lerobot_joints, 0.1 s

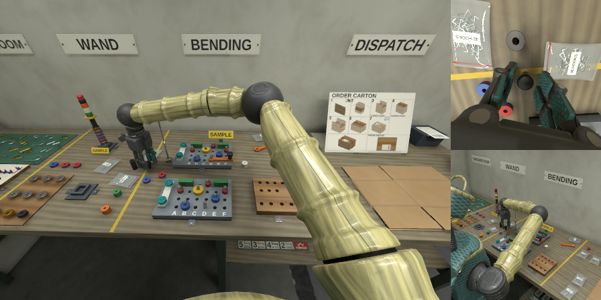R joints 106 -1 72 75 -69 -77 11, 767 250 816, 1 0 -100, 86 -52 1, 42. Torso joints 461. Base. Head -9 37. Camera 136 -13 1324, 79 -12 -60, -15 -99 0
{"j1.pos": 106.1, "j2.pos": -0.5, "j3.pos": 71.5, "j4.pos": 74.6, "j5.pos": -69.4, "j6.pos": -76.8, "j7.pos": 11.4, "grip.pos": 37, "t1.pos": 460.7, "forward.pos": 0.0, "left.pos": 0.0, "turn_left.pos": 0.0, "pan.pos": -8.6, "tilt.pos": 36.9}

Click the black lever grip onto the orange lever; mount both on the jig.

{"j1.pos": 106.1, "j2.pos": -0.5, "j3.pos": 71.5, "j4.pos": 74.6, "j5.pos": -69.4, "j6.pos": -76.8, "j7.pos": 11.4, "grip.pos": 1, "t1.pos": 460.8, "forward.pos": 0.0, "left.pos": 0.0, "turn_left.pos": 0.0, "pan.pos": -8.6, "tilt.pos": 36.9}
